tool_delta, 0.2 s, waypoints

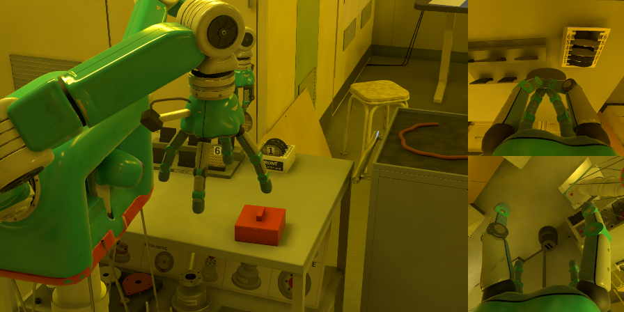R -32 422 830, 0 100 0, 25 0 97, 126, tips 0 -73 123, 72 0 123, 0 72 123, -72 0 123. L 11 722 1874, -2 100 -7, 90 4 43, 1, tips 0 7 122, 6 0 123, 0 -7 123, -7 0 123. Base. Camera 1777, 0 42 91, 100 1 0

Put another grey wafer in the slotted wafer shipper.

R500500500500500500500t500500500i500500500m500500500r500500500 L475544501497503501499t500491495i483500490m500516490r515500491 B500500500
